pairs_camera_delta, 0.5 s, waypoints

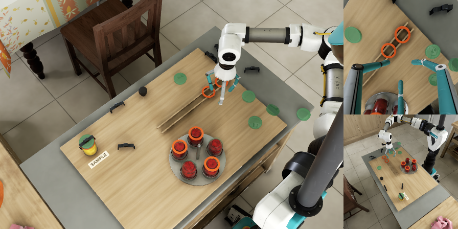R 204 -88 1609, 0 49 87, 81 51 -29, 73, tips 0 -43 200, 37 21 200, -37 22 200. Base. Camera 1461, 0 -48 -88

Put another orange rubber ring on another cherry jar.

position x=+19 y=-77 z=+85 rotation rx=+0.6 ry=-6.8 rz=-12.0 grip=+1 thumb thumb_x=+0 thumb_y=-1 thumb_z=+0 index index_x=+0 index_y=+0 index_z=+0 middle middle_x=-1 middle_y=+0 middle_z=+0 | base forward=+0 left=+0 turn_left=+0.0
